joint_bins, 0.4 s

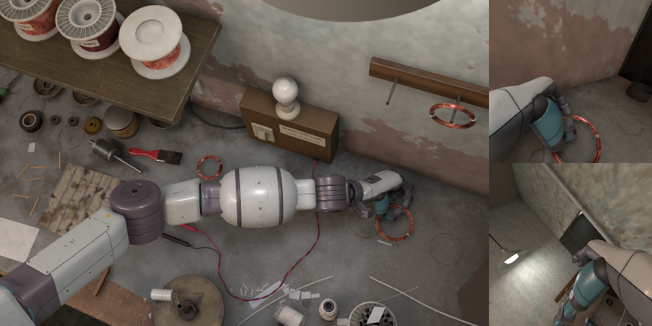R joints 84 38 -18 115 -94 60 -100, 610 -64 791, -10 98 -17, 97 13 21, 119, tips 21 -14 152, 30 130 154, 6 130 155. L joints 51 46 -32 60 38 -32 72, 878 596 0, 47 -36 -80, -61 -79 0, 0, tips 25 -45 133, 28 -68 136, 8 -56 79. Torso joints 516. Camera 669 187 1417, -13 37 -92, 99 0 -14

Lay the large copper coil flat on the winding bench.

128 128 128 128 128 128 128 255 128 128 128 128 128 128 128 128 128 128 129 129 130 128 126 129 0 128 130 128 128 126 128 128 128 128 128
